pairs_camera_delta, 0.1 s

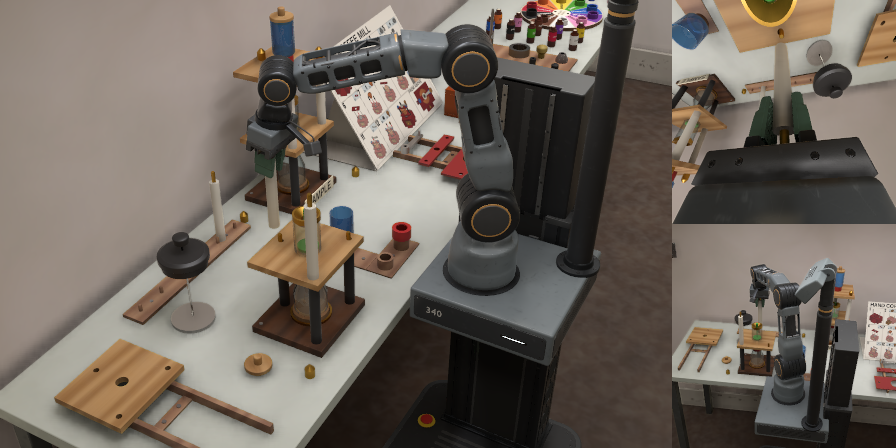R -130 -113 1628, -13 76 63, -49 50 -71, 21. Base. Camera 2006, -3 -82 -57

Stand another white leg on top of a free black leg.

position x=+10 y=+9 z=-7 rotation rx=+0.1 ry=+0.6 rz=-0.1 grip=-21 | base forward=+0 left=+0 turn_left=+0.0
